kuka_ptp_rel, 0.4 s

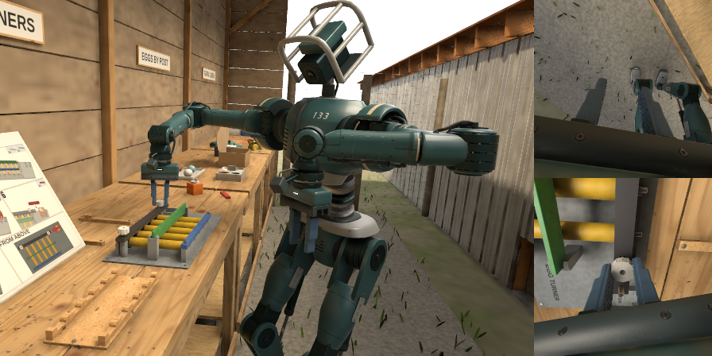R joints 95 65 -104 109 -91 80 -17, 426 -312 80, 1 0 -100, 88 -48 1, 24. L joints 96 66 -96 118 -88 89 45, 393 280 132, 0 0 -100, -13 -99 0, 40. Torso joints 417. Base. Camera 958 808 421, -64 -74 -20, -76 65 6

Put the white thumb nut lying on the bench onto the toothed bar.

R: PTP_REL {A1 0.10, A2 0.00, A3 0.05, A4 0.05, A5 0.15, A6 0.19, A7 0.02}
R: GRIP(67.7)
L: PTP_REL {A1 0.01, A2 0.06, A3 0.01, A4 0.05, A5 0.00, A6 0.00, A7 -0.01}
